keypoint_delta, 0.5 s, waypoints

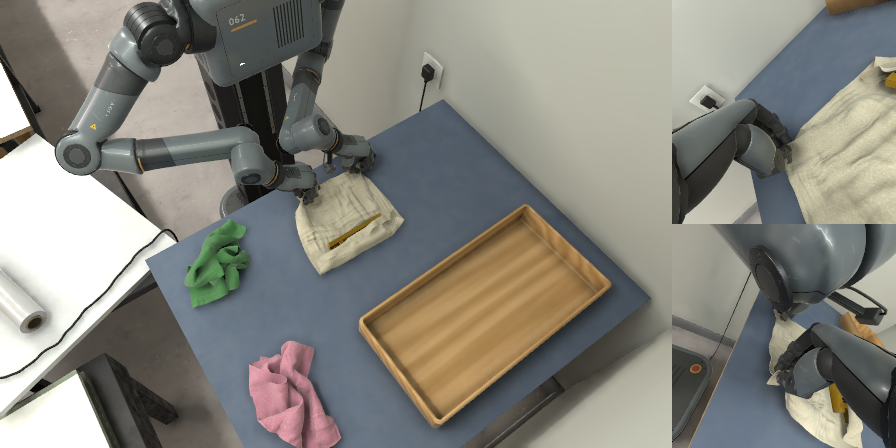R -103 1094 726, 3 100 2, 95 -4 32, 0, tips 15 43 121, 24 54 124, 6 56 124, -13 50 121. L 42 1125 819, 4 100 1, -92 4 -39, 3, tips 19 -45 117, 25 -60 121, 6 -67 122, -15 -70 121. Base. Camera 1938, -1 87 50, 100 1 0

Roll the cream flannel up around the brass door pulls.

R500500500t507530484i498480490m500489495r500500500 L496504499478501490523499509t498517506i501492503m500498503r500504500
